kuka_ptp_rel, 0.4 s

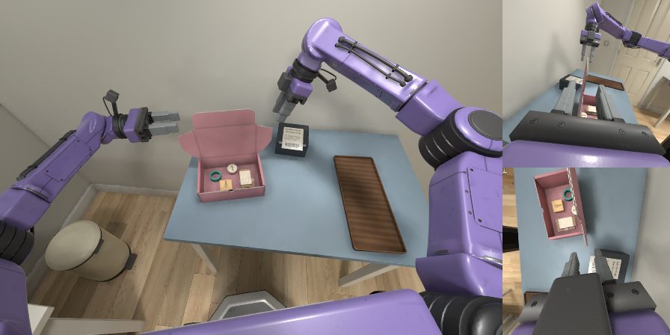R joints 99 37 90 70 -35 -103 -23, 611 -165 235, 1 36 -93, 100 -1 1, 31. L joints 68 44 110 63 9 -86 112, 613 145 238, 0 -100 -1, -100 0 -1, 39. Torso joints 727. Base. Head -8 53. Camera 124 -10 635, 60 -8 -80, -14 -99 0

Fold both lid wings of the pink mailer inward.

R: PTP_REL {A1 -3.22, A2 -0.54, A3 0.24, A4 1.27, A5 -3.74, A6 3.96, A7 -0.98}
L: PTP_REL {A1 0.42, A2 -2.21, A3 -0.66, A4 1.80, A5 -2.15, A6 4.48, A7 -1.04}
SET_torso({t1 -2.5})
